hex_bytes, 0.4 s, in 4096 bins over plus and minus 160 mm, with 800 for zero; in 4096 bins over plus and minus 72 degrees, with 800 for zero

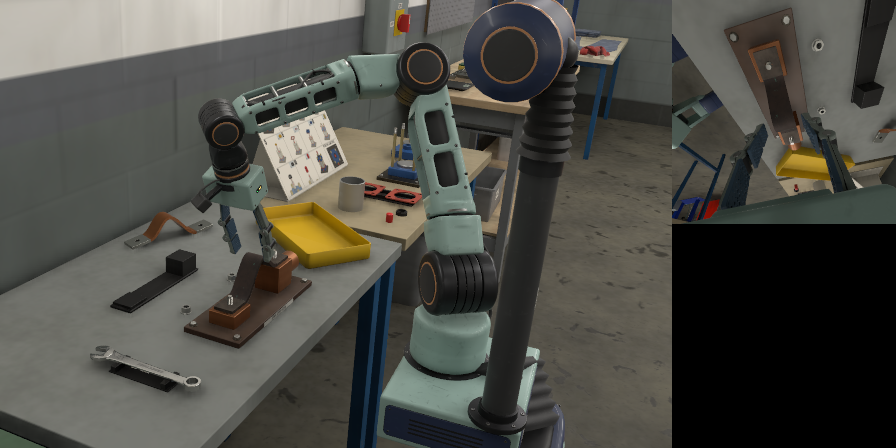R -127 567 1288, 16 93 33, -91 1 41, 61. Base. Camera 704, 2 37 93, 100 -7 0

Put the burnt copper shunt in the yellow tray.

8018049317F98008038DF800800800
